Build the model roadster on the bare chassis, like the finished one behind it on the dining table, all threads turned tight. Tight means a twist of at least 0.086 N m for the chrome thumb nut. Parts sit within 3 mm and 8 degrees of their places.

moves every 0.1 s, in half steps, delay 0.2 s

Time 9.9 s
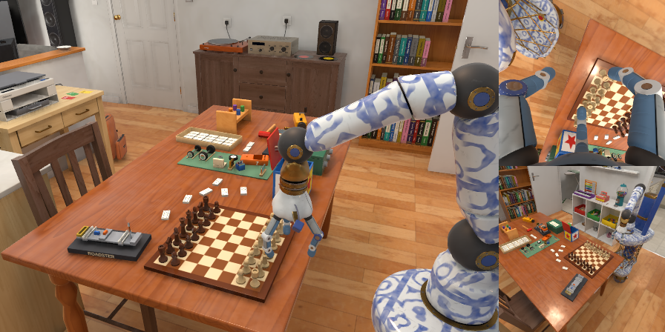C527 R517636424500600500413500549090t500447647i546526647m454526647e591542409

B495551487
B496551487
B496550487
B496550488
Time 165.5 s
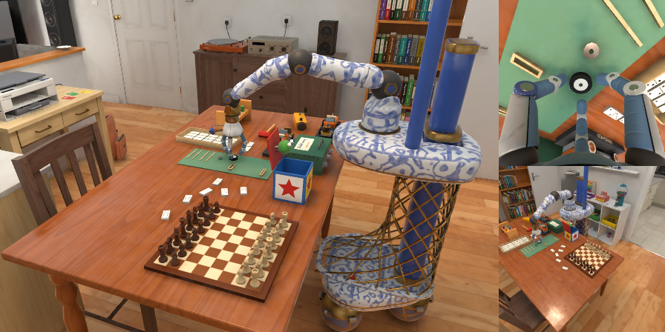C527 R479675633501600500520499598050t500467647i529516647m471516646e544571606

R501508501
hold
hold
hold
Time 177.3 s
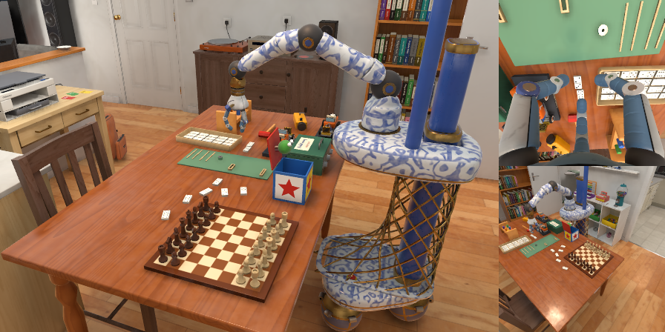C527 R479649641499600501444499583045t500469647i527515646m473515647e549557613

R451562470
R482570490
R496556502
R499538504
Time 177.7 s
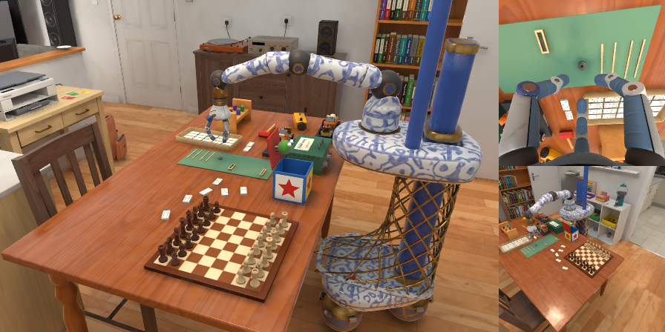C527 R466659632499600501445499583045t500469647i527515646m473515647e543577613

R501522501
R501510501
R500504500
hold
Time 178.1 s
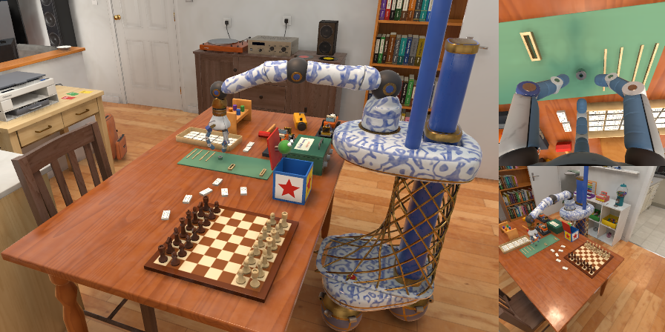C527 R465667632498600501445498583045t500469647i527515646m473515647e542580613

hold
hold
R500506500t500505500i496498500m504498500
R497514500
R496524499t500505500i496498500m504498500
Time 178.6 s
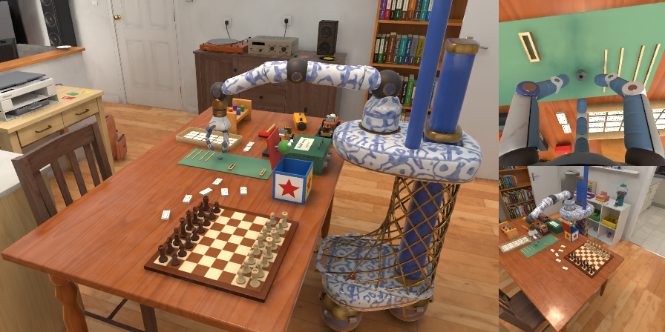C527 R465668632498600501445498583045t500470647i527515646m473515647e542581613

R497530497499502499500t500503499i498498499m503498499
R499532499t500506498i493496498m507496498
R500528500t500501500i499499500m501499500
R500520500t500504499i496498499m504498499
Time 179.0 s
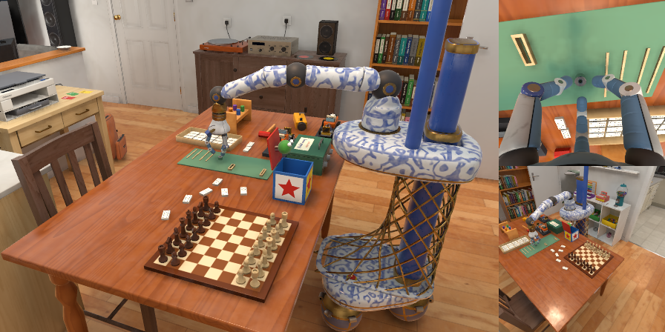C527 R465673632499600500445499584034t500476646i522513646m478513646e542588615

R500514500t500497501i502501501m498501501
R500508500
Rt500497501
hold
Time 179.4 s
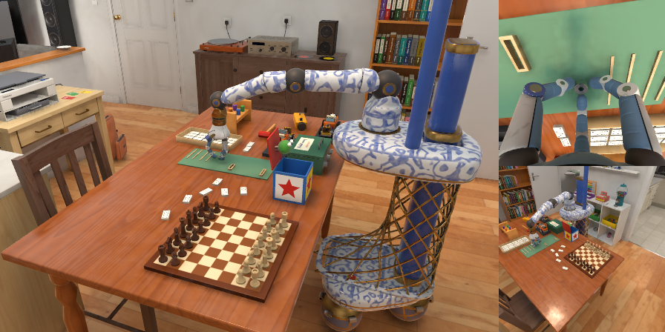C527 R465678632499600500445499584029t500477646i520511646m481511646e542591615

hold
Rt500505500i496498500m504498500
hold
Rt500505500m504498500
Rt500505500i496498500m504498500
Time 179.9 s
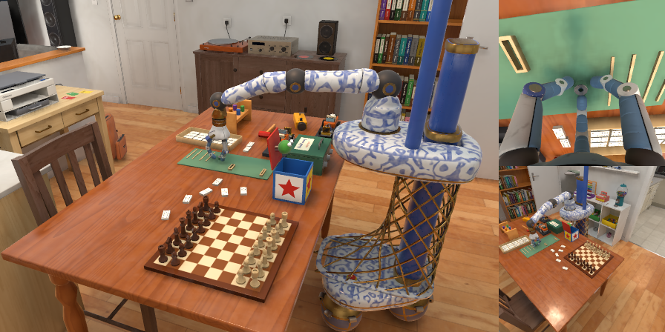C527 R465678632499600500445499584028t500478647i519511646m481511646e542591615

Rt500505500i496498500m504498500
Rt500501500i496498500m504497500
Ri496498500m499500500
Rt500504498i497498498m503497498
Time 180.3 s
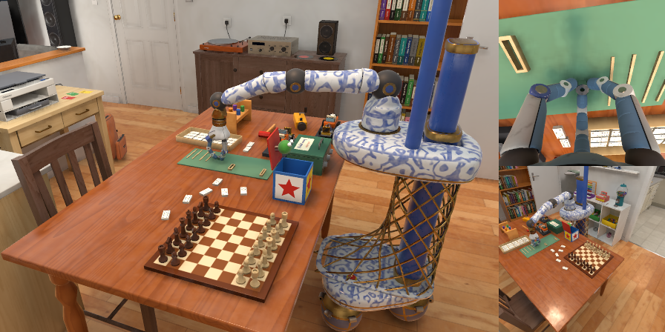C527 R465678632499600500445499584019t500483647i515509647m485509647e542591615

Rt500509496i493496496m509495495
Rt500510496i492495495m511494494
R500494500t500508497
R500484500m510494495
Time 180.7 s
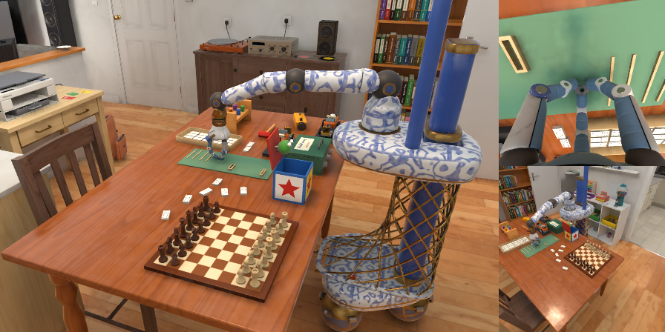C527 R465678632499600500445499584016t500485646i514508646m485509646e542591615

R500468500
R501452501i492496496
R501432501
R501410501
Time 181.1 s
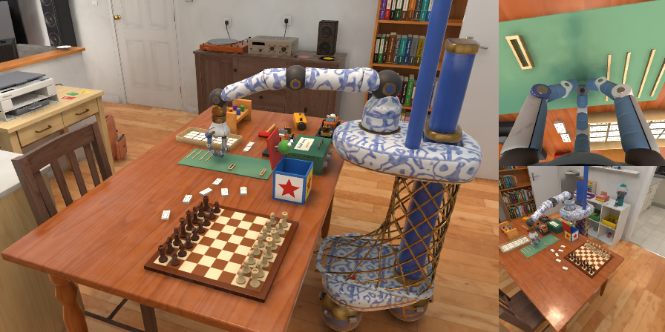C527 R465671632498600500445499584016t500485646i514507646m486509646e542585614

R518402510500502500500
R546410527t500509496i490496495m511493495
R572434545500502500500t500508496i491496495m510493495e537386495
R590468558t500509496i490495495m511492494
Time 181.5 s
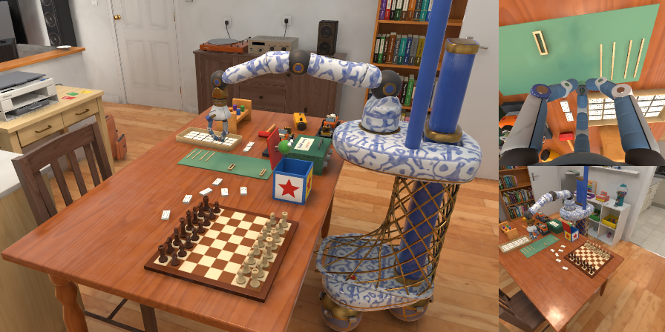C527 R469651635498600500446499584016t500485646i514508646m486509646e546565613

R602492563500504497500t500510495i489494494m513491493
R606498567i488494493
R606500567501504499500
R605500566i488494494
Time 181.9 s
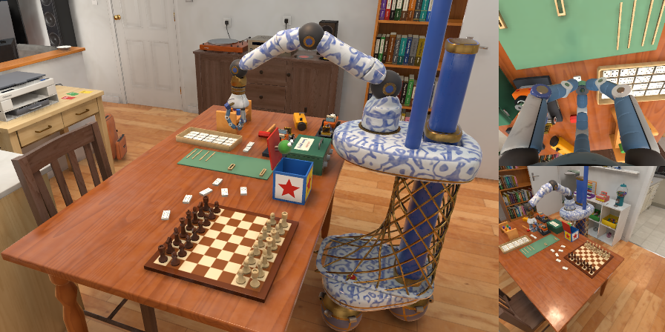C527 R491647648498600500448499585016t500485646i513508645m486509646e556546616

R603500567500502497500m514491492
R602500566500504497500
R602500566500504497500
R603498565500504497500
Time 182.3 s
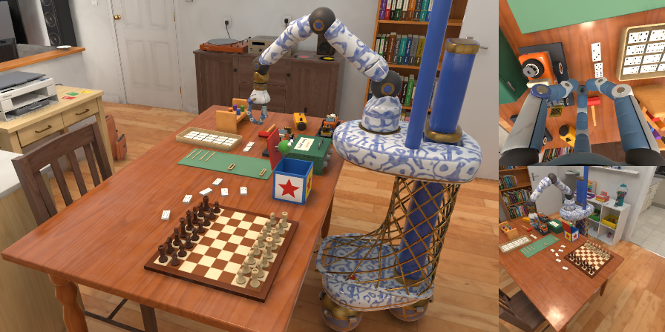C527 R514647663497600500450499587015t500485646i513508645m485509646e566535623

R603500565500504497500t500508496i490496495m511492494
R605500566501504499500t500510496i489495495m513491493
R602498566501504499500t500507497i492497497m509493495
R602498566t500508496i491496496m511492494
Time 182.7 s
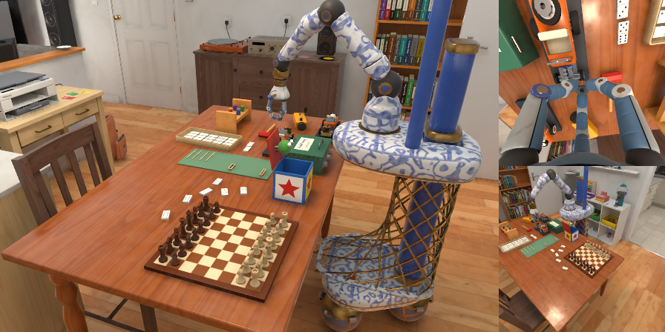C527 R537648677498600500453499588016t500485646i513508646m485509646e575529631

R602500566500502497500t500507497i492497496m510493495
R603500565500504497500
R603500565
R602500566500504500500
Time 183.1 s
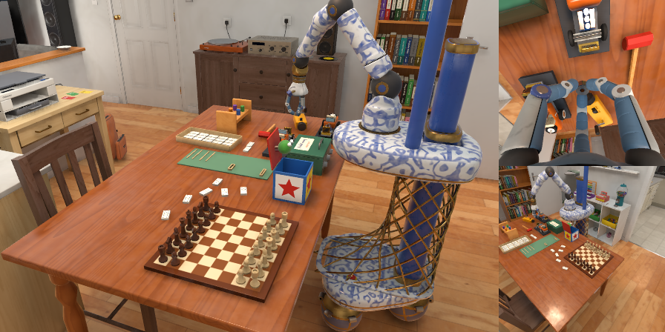C527 R560647692499600500455499589016t500485646i514508646m485509646e585527640

R605500566
R603500565501504499500
R600498565
R600498565501502499500e532516542
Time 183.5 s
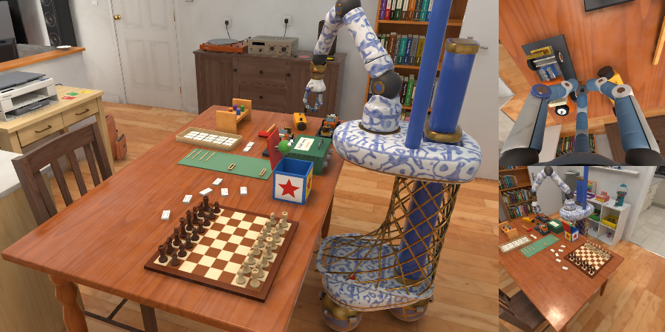C527 R583648706498600500457499590016t500485646i513508646m485509646e594527650

R593502558
R575508548501502499500
R553516534
R524524516
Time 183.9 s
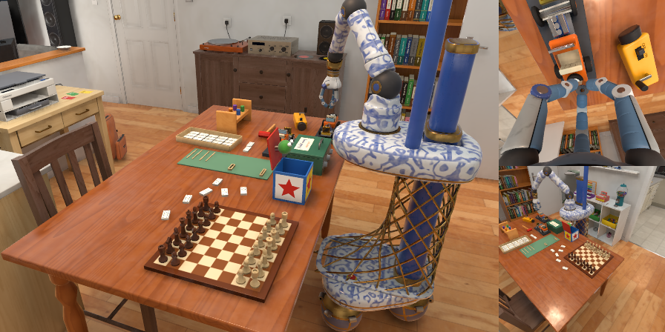C527 R601648718498600500458499591016t500485646i513508646m485509646e600530656

R504522504
R499514499500500500500
R499506499
hold
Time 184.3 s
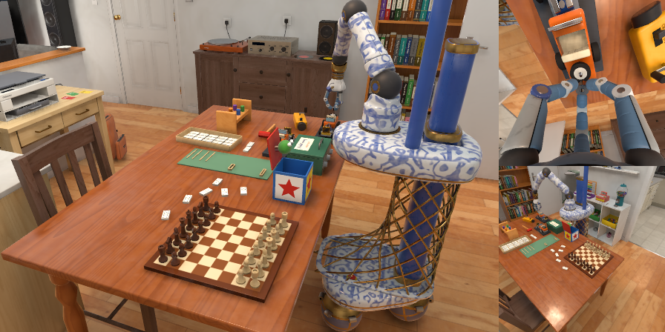C527 R606652721499600500459499591016t500485646i513508646m485509646e602533662

hold
hold
R500500497
R498502493501500499500
R495502490
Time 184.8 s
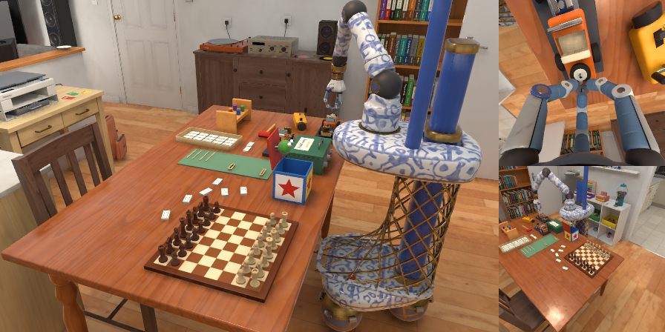C527 R606653721499600500459499591016t500485646i513508646m485509646e602534662

R494502489501500499500
R495502490
R495504493
R497508497
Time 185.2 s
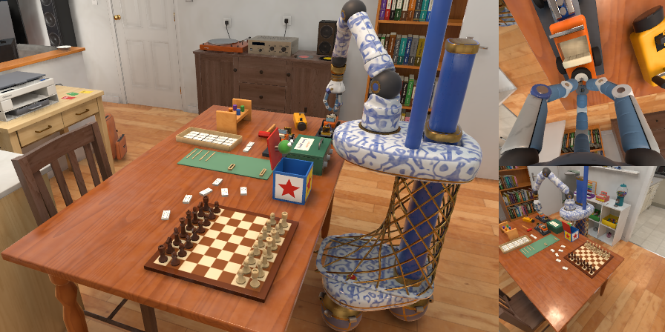C527 R605654719500600501459499591016t500485646i513508646m485509646e601533661

R500510500
R500510500
R501510499
R501512499
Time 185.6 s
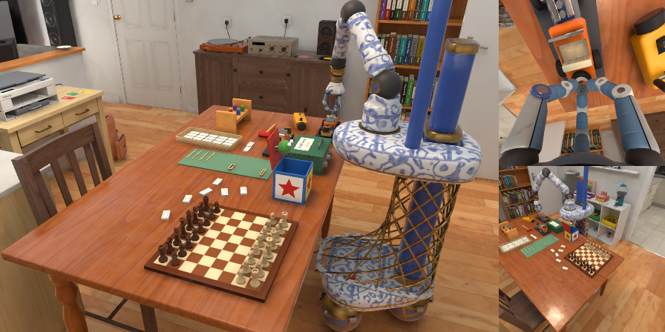C527 R604656719500600501459499591016t500485646i513508646m485509646e601534662

R500512500
R500508500
R500498500t499509496i491495496m513492493
Rt499508496
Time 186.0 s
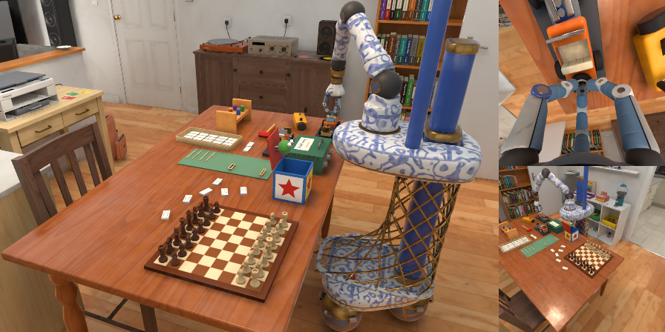C527 R605657718500600501459499591016t500485646i513508645m485509647e601535663

Rt499508496
Rt499508496
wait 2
R499500499500514500500i492496496m512493493
R499500499500532500500t499508496i491495496m513493493
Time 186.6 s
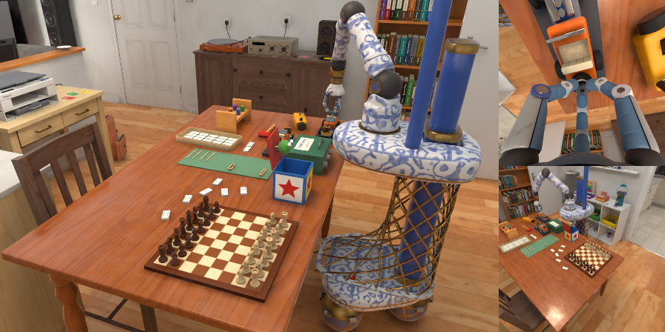C527 R605657718500600501459499591016t500485646i513508646m485509646e601535662

R499500499500552500500t499508497m513492493
R499500499499572501500t499508496i490495495m513491492
R497500500499592501500t499510495i487495493m514489491
R499500501500606500500t499511494i486494492m516488490
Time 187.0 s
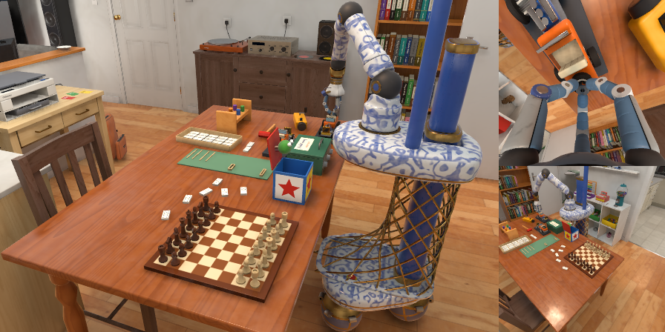C527 R605657718500600501496499600016t500486646i514508646m486510646e597536662

R499500501500610500500t499511495i485494492
R499500501500612500500t499511494
R500500500500612500500t499511494
R500500500501612501500
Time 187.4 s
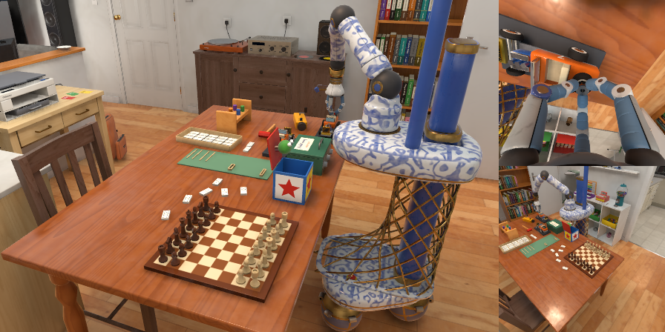C527 R604657719500600500563500577015t500486646i514508646m486510646e591539661

R501500501501612501500
R501500501500612500500
R501500501500612500500
R501500501500612500500
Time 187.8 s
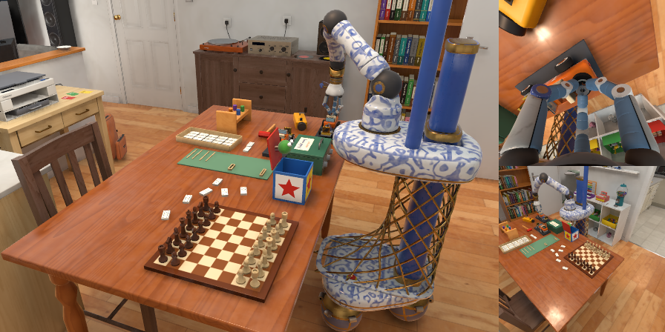C527 R604657719500600500600500491015t500486646i514507646m486509646e581544659

R503500500500612500500
R503500500501612499500
R503500500503612500500t499511495i485495493m517488490e468530493
R503500500501612501500
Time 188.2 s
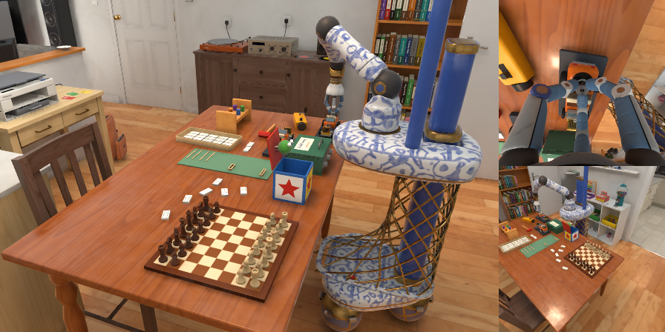C527 R604657719500600499558499419015t500486646i513507646m486509646e575550658

R504500501500610500500
R504500501500608500500
R503500500501592499500
R504502498501570499500e463552491
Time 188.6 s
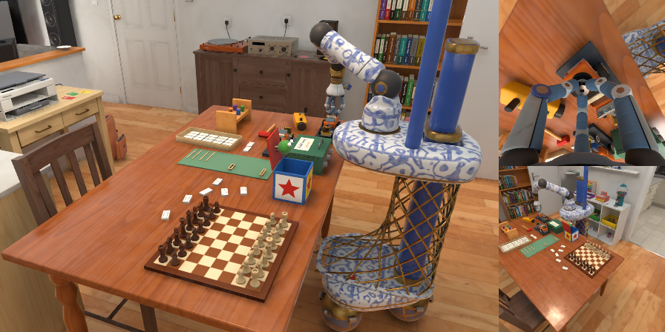C527 R605657719499600500478500402015t500486646i513508646m485509646e569556657

R503500500500540500500e461560492
R501500501500514500500
hold
hold
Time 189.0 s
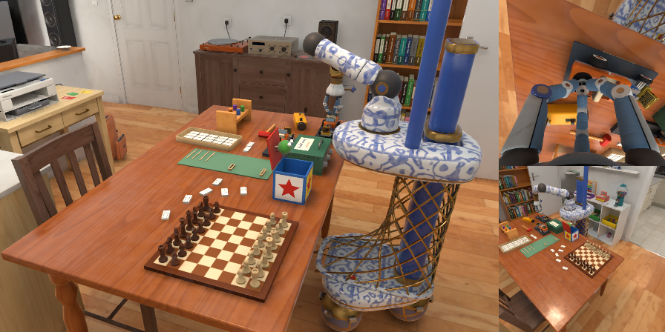C527 R605658719500600500446500416015t500486646i513508646m485509646e564564656

R500500500500500500500
hold
hold
hold
R501500501500496500500t499507497i490497496m511492494
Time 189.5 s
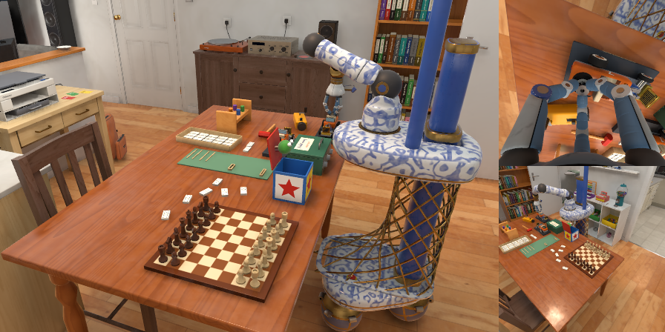C527 R605658719499600500446499416015t500486646i513508646m485509646e564564656

R503500503501492499500t500502499i498499499m503498499
R503500500501482499500t500499500i501500500m499500500
R501500501500468500500t500498500i501500500m499500500
R501498501499448499500t500498500i502500500m499501500
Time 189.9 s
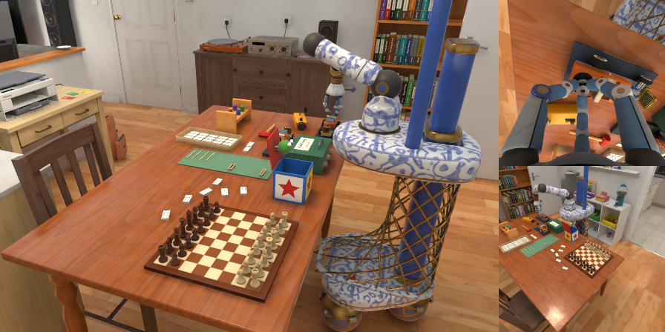C527 R605657719500600500452500412018t500485646i514509646m484510647e564563656

R500496500499430499500t500497500i502501500e506488500
R500496497500410500500t500494500i505502500m497503499
R501498499500396500500t500494500m497503499
R500500500499392499500m498501499e516478503
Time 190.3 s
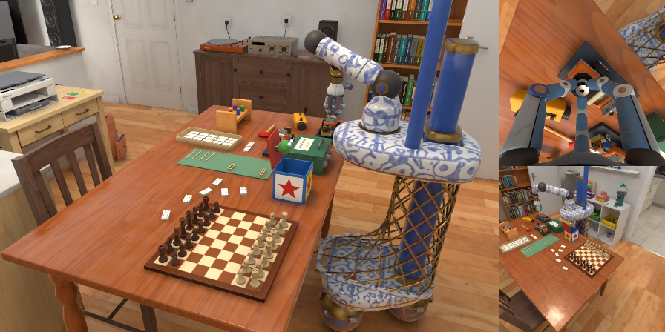C527 R605657719500600500503500400024t500481646i516510646m481511647e566560656

R497498500499390499500i502501500
R499498499500388500500m500499500
R501500499500388500500e520476504
R499500499499390499500
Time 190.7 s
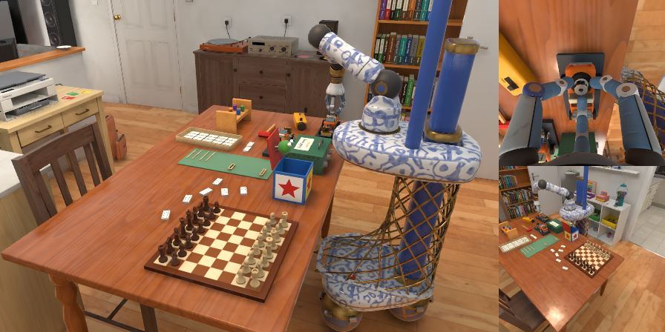C527 R605657719500600500577500436031t500477646i520512646m479512646e570554657

R497498500499390499500
R500498500499390499500
R500500500500390500500
R499500499499390501500e527476505
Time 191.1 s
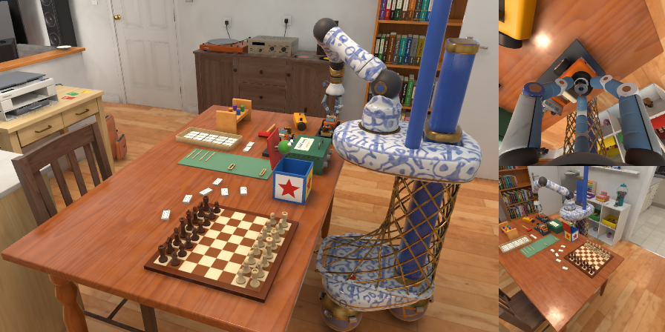C527 R605657719501600500599499515031t500477646i520512646m479512646e575549658

R499498499499390499500
R500500500499390499500
R500500500500390500500
R499498501500390500500
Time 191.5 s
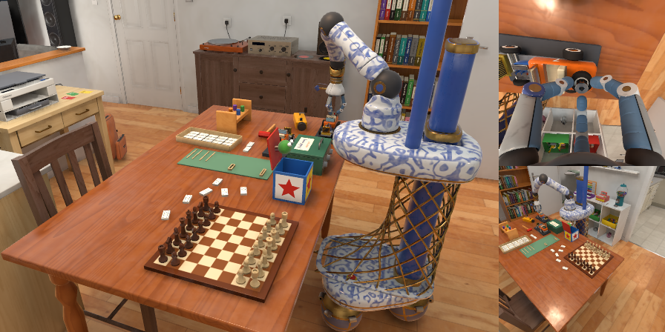C527 R605657719501600500554500584031t500477646i520512646m479512646e582543659

R499498499499390499500
R499500499499390499500e530486505
R499500499499390499500
R499498499499390499500
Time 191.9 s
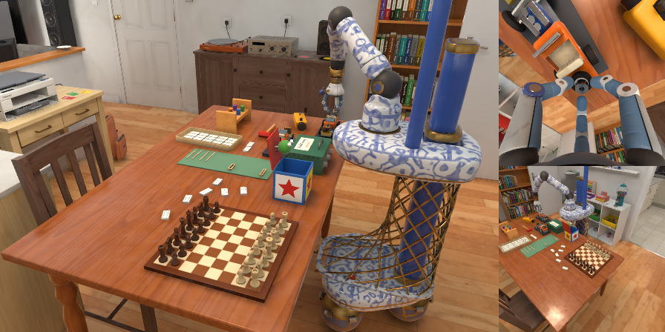C527 R604657719500600501473500596031t500477646i520512646m479512646e590539660

R499498501499390501500
R499500499499390501500
R497498500500390500500
R499498499500390500500e529492507
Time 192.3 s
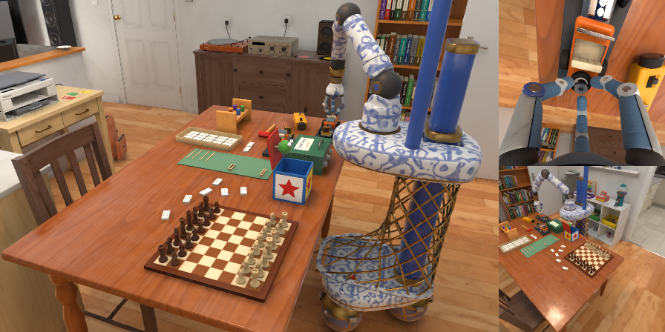C527 R604657719500600500415500552031t500477646i520512646m479512646e596536662

R500500500500390500500
R500502500501390499500
R499502499500392500500
R499502499500408500500
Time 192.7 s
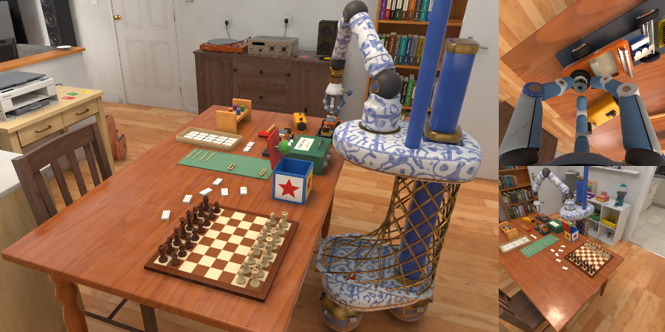C527 R604657719500600500408500460031t500477646i520512646m479512646e606534664

R499502501500430500500
R500502500500462500500
hold
R500500500500500500500
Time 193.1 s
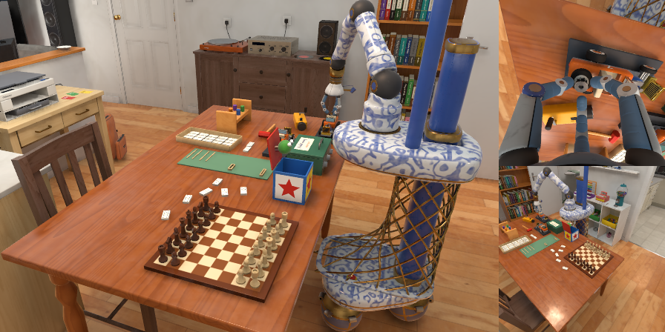C527 R604657719500600500441500419031t500477646i520512646m479512646e611534665

hold
Rt500502500i498499500m502499500
R500500500500502500500t500504500i496497500m504498500
R500500500500506500500
R500500500500518500500t500504500i496497500m504498500
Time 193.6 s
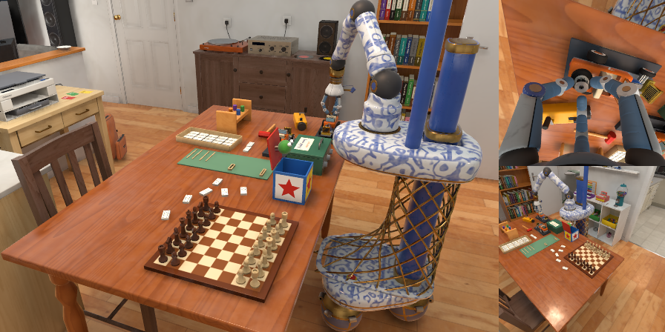C527 R604657719500600500441500419027t500479646i519511647m481511646e611534665

R500500497500530500500t500499500i496498500m504498500
R500500497500550500500i500501500m504498500
R500500500500570500500i501501500m504498500
R500500500500586500500m504498500
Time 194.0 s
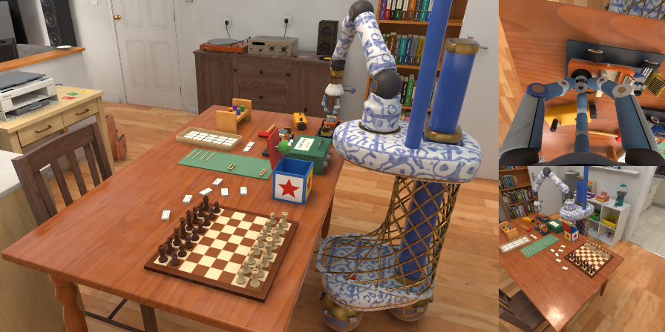C527 R604657719500600500423500436021t500479647i515509647m485509646e609534665

R500500500500600500500m504497500e460508491
R501498499500606500500t500502500i497498499m502498499
R500498500500606500500t500508497i490494495m508494495
R503500500500608500500t500512495i485491492m514491491
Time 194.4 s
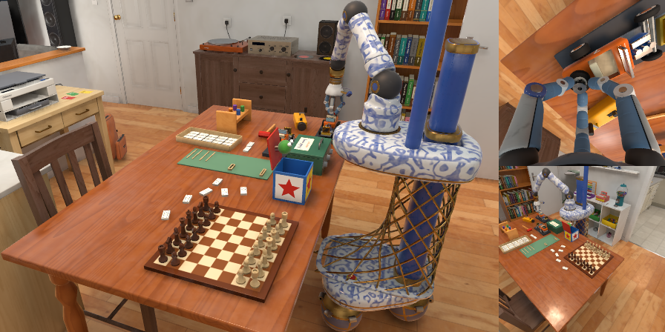C527 R604657719500600500400500504021t500478647i516510647m488508647e601535663

R503500500500608500500t500512494i486492492m516489489
R501500499500608500500m515488490
R503498497499606501500m514487490
R501498496499606501500
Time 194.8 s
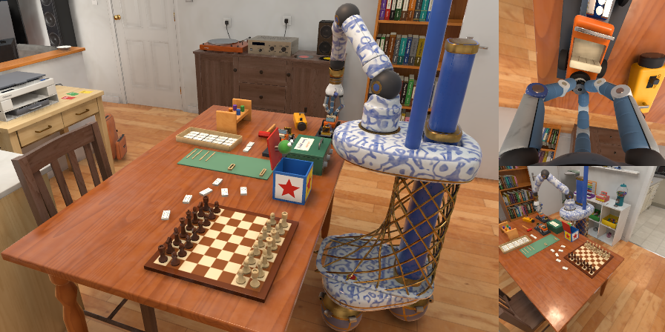C527 R604658719500600500435500576014t500481646i511507644m490510646e594538662

R501500496500608500500m513487490e460518491
R500498494500608500500
R500498494500606500500
R500500494500608500500
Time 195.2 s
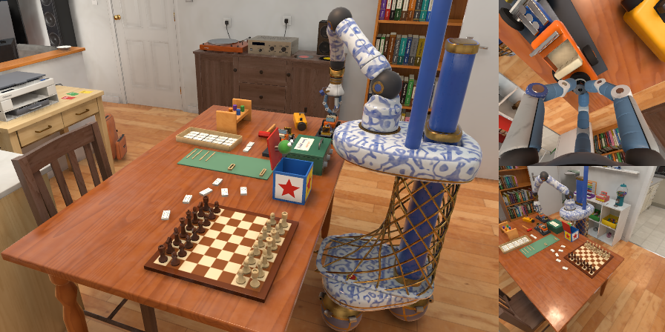C527 R604657719500600500512500599015t500482645i510508644m489510646e586541660

R500498494500608500500t500509496m513485490
R497498495501606501500
R497500495500606503500e465524491
R497498495500608503500
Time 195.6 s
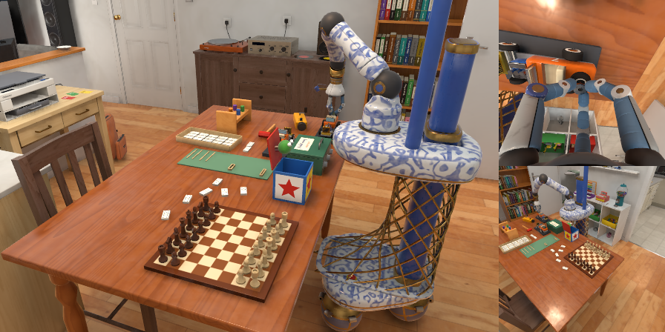C527 R604658719500600500581500559014t500482645i511508645m489510646e579546659

R497498495500608500500
R498500496500606500500
R498498496500606500500
R497498497500608500500
